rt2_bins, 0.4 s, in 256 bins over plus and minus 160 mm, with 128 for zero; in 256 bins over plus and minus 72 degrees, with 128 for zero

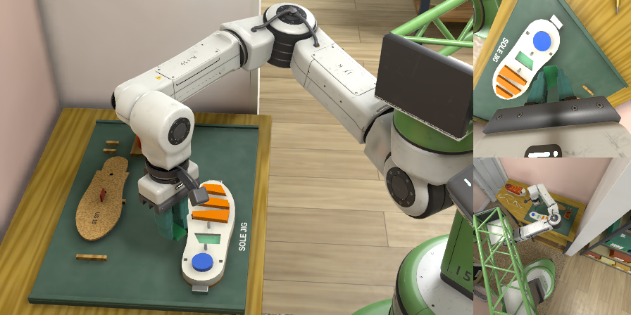R 607 -307 98, 1 0 -100, 100 10 1, 24. Base. Camera 1080 375 939, -52 -57 -64, -73 68 -1

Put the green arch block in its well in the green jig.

0 91 139 117 127 128 176 201 128 128 128
